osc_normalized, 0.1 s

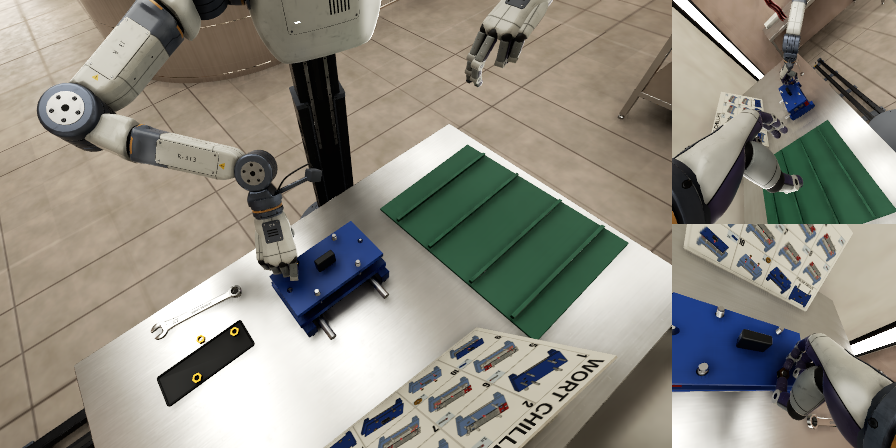R 507 -218 86, 0 1 -100, 100 -10 0, 4, tips 19 33 106, 18 60 108, 6 43 69, -10 40 62, -21 40 56. L 387 242 348, 0 0 -100, -37 93 0, 70, tips 15 -5 125, 24 -89 125, 6 -89 125, -10 -40 66, -22 -40 59. Base. Camera 898 -171 745, -57 9 -82, 29 95 -10

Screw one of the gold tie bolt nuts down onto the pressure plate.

[-0.005, 0.004, 0.002, 0.005, -0.002, -0.336, 1.00, -0.001, -0.007, 0.002, -0.003, 0.012, 0.002, 0.000, 0.000, -0.012, 0.000, 0.000, -0.011, 0.000, 0.000, 0.000, 0.000, 0.000, 0.000, 0.000, 0.000, 0.000, -0.46, 0.000, 0.000, 0.000, 0.000, 0.000, 0.000, 0.000, 0.000, 0.000, 0.000, 0.000, 0.000, 0.000, 0.000, 0.000, 0.000, 0.000, 0.000]
